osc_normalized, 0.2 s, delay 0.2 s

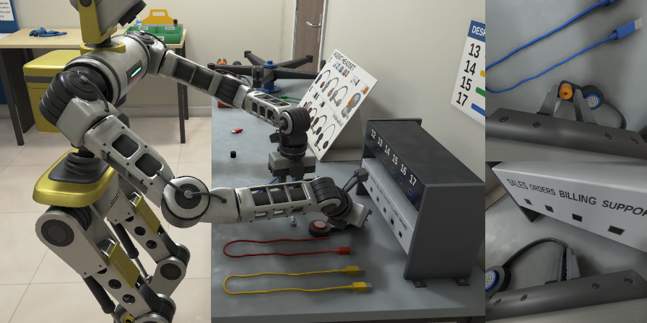R 667 -103 18, 53 56 -64, 74 -68 2, 5. L 500 -28 30, 0 -1 -100, 95 30 0, 30. Base. Camera 434 -986 616, -5 89 -46, 100 7 1

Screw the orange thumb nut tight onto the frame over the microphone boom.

[0.000, 0.000, 0.000, 0.000, 0.000, 0.000, 1.00, 0.000, 0.000, 0.000, 0.000, 0.000, 0.000, 1.00, 0.000, 0.000, 0.000]
